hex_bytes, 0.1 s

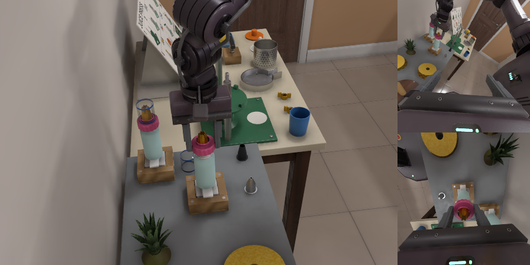R -23 525 582, 0 100 0, -99 0 -12, 47. L 246 316 242, -9 50 86, 86 -40 32, 110. Camera 1497, -4 65 76, 100 6 0

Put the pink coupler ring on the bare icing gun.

7FC7FE813800800800A8E800800800800800800000
